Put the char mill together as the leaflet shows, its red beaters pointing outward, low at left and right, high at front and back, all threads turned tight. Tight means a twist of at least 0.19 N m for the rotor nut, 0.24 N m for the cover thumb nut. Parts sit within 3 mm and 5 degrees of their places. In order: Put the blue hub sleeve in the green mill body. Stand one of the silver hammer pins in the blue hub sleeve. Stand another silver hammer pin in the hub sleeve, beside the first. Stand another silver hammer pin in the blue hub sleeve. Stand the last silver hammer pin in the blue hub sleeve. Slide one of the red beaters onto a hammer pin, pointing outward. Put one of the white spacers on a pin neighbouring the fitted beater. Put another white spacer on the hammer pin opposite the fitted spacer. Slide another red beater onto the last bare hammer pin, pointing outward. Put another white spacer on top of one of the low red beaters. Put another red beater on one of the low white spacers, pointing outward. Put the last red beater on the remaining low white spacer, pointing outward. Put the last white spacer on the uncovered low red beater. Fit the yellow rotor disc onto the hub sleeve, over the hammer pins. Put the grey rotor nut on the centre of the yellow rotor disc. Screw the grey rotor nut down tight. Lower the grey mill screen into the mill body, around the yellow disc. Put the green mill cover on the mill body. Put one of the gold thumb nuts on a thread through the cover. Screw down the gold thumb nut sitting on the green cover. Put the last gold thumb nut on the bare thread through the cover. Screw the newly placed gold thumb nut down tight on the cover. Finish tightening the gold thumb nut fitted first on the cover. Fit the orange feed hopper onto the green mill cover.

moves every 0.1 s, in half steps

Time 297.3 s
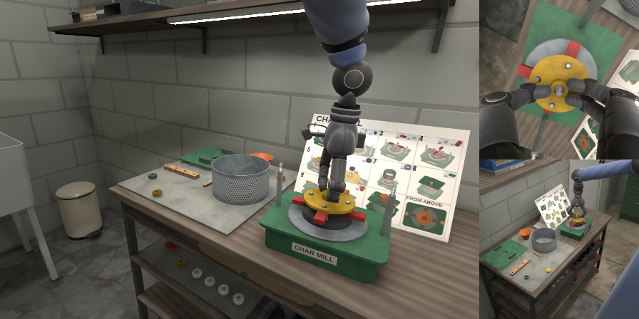C520 R553573390494600498523503597022t500476659i515521661m485521660e499448306

Rt500497500i500503500m500503500
Rt500496500i500505500m500505500
Rt500495500i500506500m500505500
R496494498t500497500i500504500
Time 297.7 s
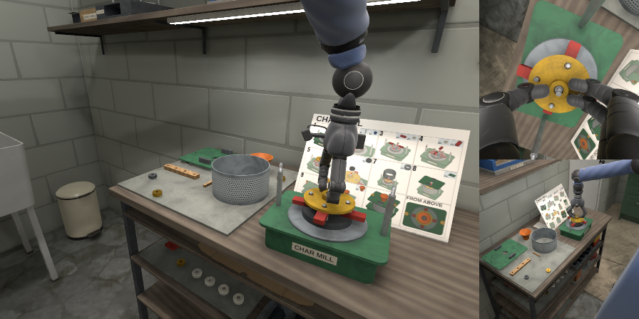C520 R553574390494600498523504597031t500472659i515525661m485525660e499448307

Rt500499500
hold
hold
Rt500501500
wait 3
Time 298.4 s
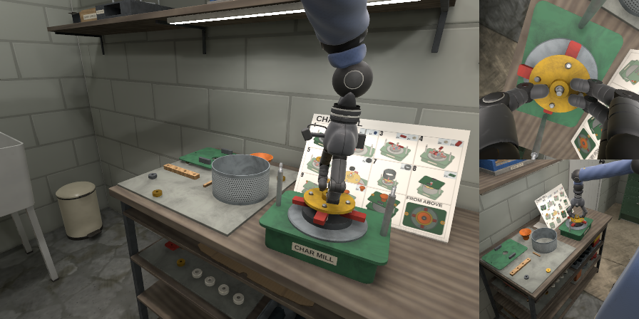C520 R553573389494600498523504597033t500471659i515527661m485527660e499448306

R497490501
R497480501
R496472500
R496470500
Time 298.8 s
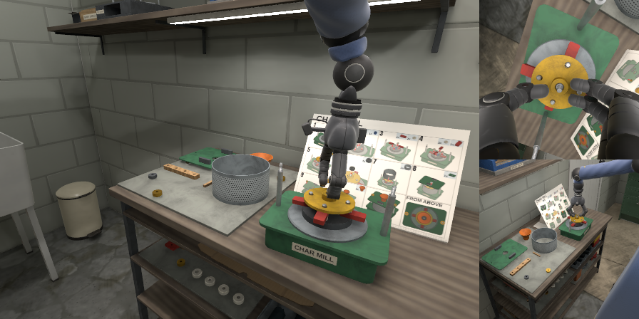C520 R553570389494600498523503597033t500471659i515527661m485527660e499447306

R497476501
R497486501
hold
hold
hold
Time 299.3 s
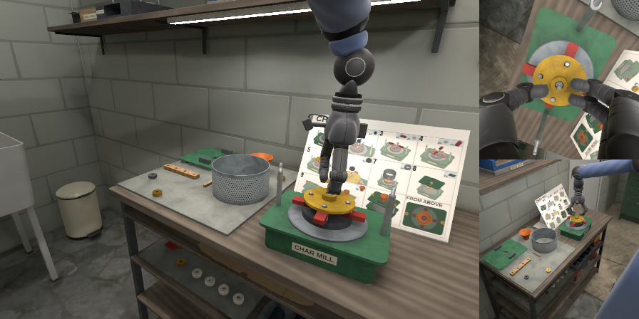C520 R553568390494600498523503597033t500471659i515527661m485527660e498446306

Rt500493507i500507507m500507507
Rt500474518i500527517m500527517
Rt500457519i500549518m500549518
Rt500451510i500553509m500553509
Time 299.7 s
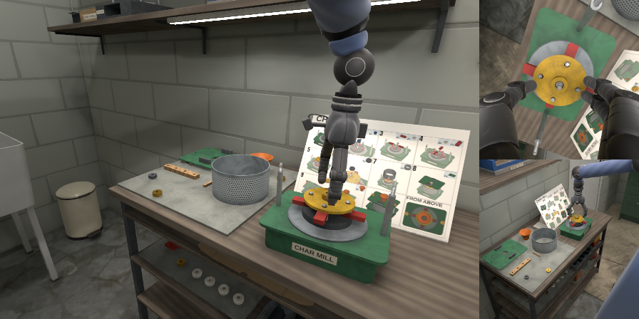C520 R553568390494600498523504597104t500438679i515564680m485564680e498445306

hold
Rt500478497i500517498m500517498
hold
hold
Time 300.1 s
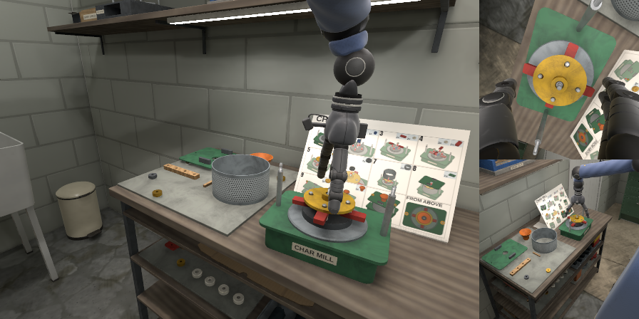C520 R553568390494600498523504597152t500408677i515591678m485590678e499445306

R496494500t500504500i500496500m500496500
R493490501t500512500i500488500m500488500
R488486505500498500500
R481482511500494500500t500510499i500490499m500490499
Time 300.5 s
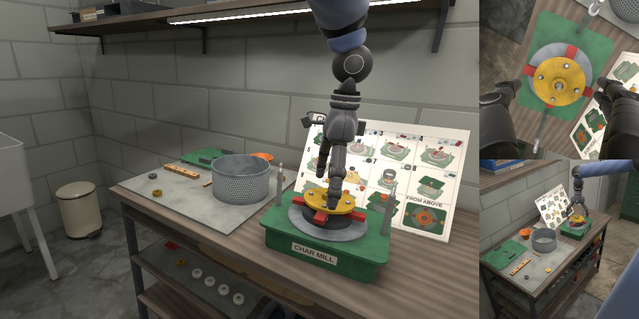C520 R552566390494600498522503598137t500419677i515579679m485579679e498445305

R474476516501490498500t500507499i500490499m500490499
R468472520501488498500t500506500i500489500m500489500
R461468525502486496500t500506500i500489500m500488500e495480506
R453464532502484496500t500507500i500488500m500488500e493476505
